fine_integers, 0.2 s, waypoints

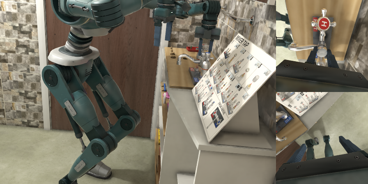R 397 -125 969, 0 0 -100, 0 -100 0, 110. L 511 161 874, 1 0 -100, 98 20 1, 32. Base. Camera 751 -1168 1204, -36 85 -38, 91 41 7
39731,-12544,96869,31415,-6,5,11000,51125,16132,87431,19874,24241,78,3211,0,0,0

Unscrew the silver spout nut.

39730,-12545,96862,31415,-7,2,11000,51134,16135,87443,22200,22125,66,4611,4,-4,0
